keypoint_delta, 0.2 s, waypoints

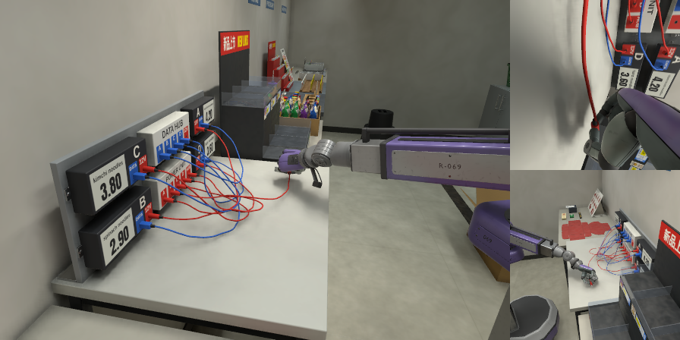R 134 481 1128, 14 60 79, -99 1 17, 0, tips 17 36 104, 19 59 104, 7 32 72, -8 28 66, -17 31 57. Base. Camera 1354, 1 39 92, 100 -2 0

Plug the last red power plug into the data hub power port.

R500457493477499506476499501t501502498i501497498m500500499r500500498l500500500 B500500500
